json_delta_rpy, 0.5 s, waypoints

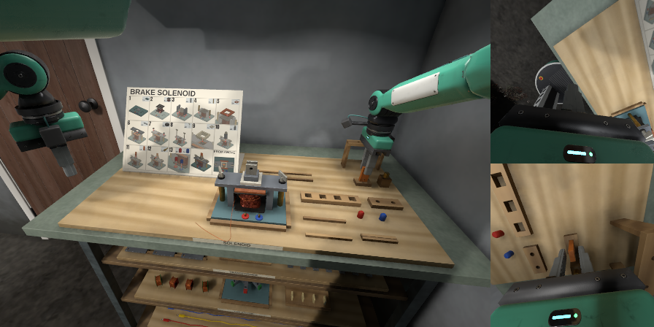R 532 -599 75, 0 0 -100, 99 -15 0, 25. L 378 193 178, 1 0 -100, 64 -77 1, 0. Base. Camera -66 -195 448, 86 -2 -50, -3 -100 0

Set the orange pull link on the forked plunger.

{"right": {"position": {"x": -0.3, "y": -0.5, "z": -5.2}, "rotation": {"roll": 0.0, "pitch": 0.1, "yaw": 0.0}, "grip": 0.00}, "left": {"position": {"x": -0.2, "y": -0.1, "z": 0.1}, "rotation": {"roll": 0.0, "pitch": -0.1, "yaw": 0.0}}, "base": {"forward": 0.0, "left": -0.1, "turn_left": 0.0}}
